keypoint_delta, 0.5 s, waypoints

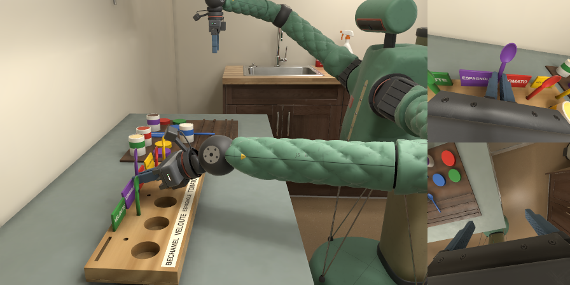R 6 134 1603, 0 100 0, 7 0 100, 110. L -180 358 761, -90 36 24, 26 0 97, 7. Base. Camera 429, 0 34 94, 100 1 0

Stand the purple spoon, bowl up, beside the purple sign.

R499500500 L500511496493490491497491505 B500500500
